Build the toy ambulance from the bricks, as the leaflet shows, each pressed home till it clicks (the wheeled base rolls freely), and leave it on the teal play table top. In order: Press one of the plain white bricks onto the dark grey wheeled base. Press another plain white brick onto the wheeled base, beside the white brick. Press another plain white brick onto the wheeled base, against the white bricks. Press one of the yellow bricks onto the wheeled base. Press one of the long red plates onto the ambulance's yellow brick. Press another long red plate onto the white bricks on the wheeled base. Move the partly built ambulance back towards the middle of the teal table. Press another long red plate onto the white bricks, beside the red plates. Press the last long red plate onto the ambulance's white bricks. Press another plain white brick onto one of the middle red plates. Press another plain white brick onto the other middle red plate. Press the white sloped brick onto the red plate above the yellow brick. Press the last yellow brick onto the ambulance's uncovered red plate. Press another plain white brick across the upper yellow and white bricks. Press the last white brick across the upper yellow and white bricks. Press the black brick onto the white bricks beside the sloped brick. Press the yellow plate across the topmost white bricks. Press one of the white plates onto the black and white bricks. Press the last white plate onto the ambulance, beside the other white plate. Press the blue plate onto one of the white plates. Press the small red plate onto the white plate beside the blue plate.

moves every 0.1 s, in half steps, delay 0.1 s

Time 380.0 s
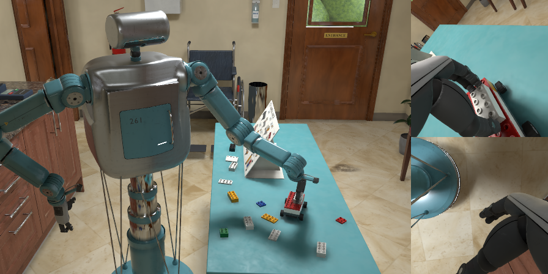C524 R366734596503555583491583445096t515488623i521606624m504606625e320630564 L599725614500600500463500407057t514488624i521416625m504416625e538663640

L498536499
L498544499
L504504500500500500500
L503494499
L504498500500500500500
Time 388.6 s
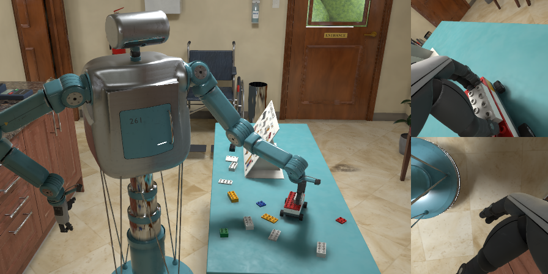C524 R366734596503555583491583445096t515488623i521606624m504606625e320630564 L600726614501600500466500406057t512489624i522417625m505416625e538663637

hold
L497512501t504471495i499518498m499510499
L497504501t501492500i500505500m500503500
L499500502t500501500i500499500m500499500
L499498502t500501500i500499500
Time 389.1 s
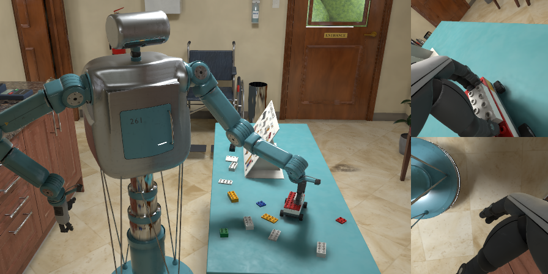C524 R366733596503555583491583445096t515488623i521606624m504606625e320630564 L600726614500600500466500406060t512491624i521416625m505415625e538663638

Lt500501500i500498500m500498500
Lt500501500i500498500m500498500
Lt501506499i500494500m500494500
Lt502509499i500491500m500491500
Lt502506500i500494500m499494500
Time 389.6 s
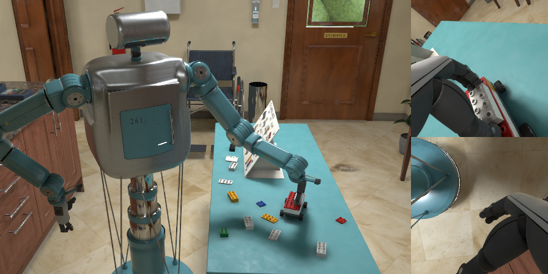C524 R366733596503555583491583445096t515488623i521606624m504606625e320630564 L600726614500600500466500406070t513495624i522411625m505410625e538663638

L499496502500502500500i500499500m499499500
L497490501500508500500t501497500
L497490501500508500500t501493500i500506500m500505500
L498496499t501493500m500505500
Lt500493500i500506500m500505500
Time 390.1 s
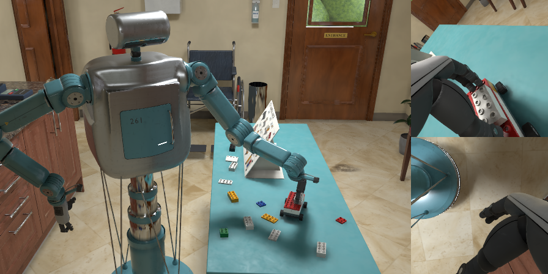C524 R366733596503555583491583445096t515488623i521606624m504606625e320630564 L599724614500600500462500407068t515494624i522412625m504410625e537664640

Lt500494500i500506500m500505500
Lt500495500i500505500m500505500
Lt500500501i499500500m500505500
Lt500497500i499502500m500500501
Lt501481499i499511500m500504500
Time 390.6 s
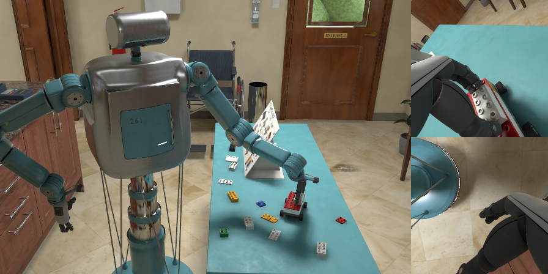C524 R366733596503555584491583445096t515488623i521606624m504606625e320630564 L599724614500600500462500407062t515492624i521415625m504415625e537664640

Lt502467494i500521497m500509498
Lt503461490i500526495m500513497
hold
Lt503461490i499527495m500514497
hold
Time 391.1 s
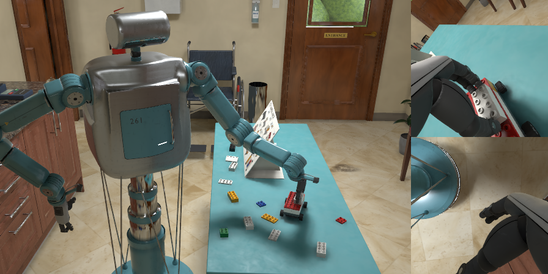C524 R366733596503555583491583445096t515488623i521606624m504606625e320630564 L599724614500600500462500407057t515488624i521416625m504416625e537664640

hold
hold
L500506500
L499512502
L497520501
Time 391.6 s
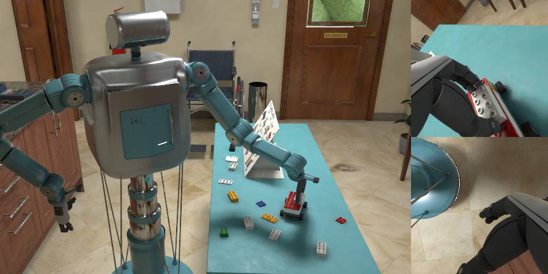C524 R366733596503555583491583445096t515488623i521606624m504606625e320630564 L599725614500600500462499407057t515488624i521416625m504416625e537664640

L496528500
L496536500
L496538500
L496538500
hold
